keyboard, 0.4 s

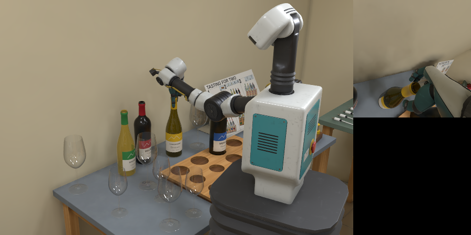R -9 717 1879, 0 100 0, 6 0 100, 51, tips 15 14 125, 24 79 125, 6 80 125, -10 40 66, -22 39 60. Base. Camera 989, 0 39 92, 100 0 0

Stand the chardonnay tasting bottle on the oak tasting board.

> a1 f1
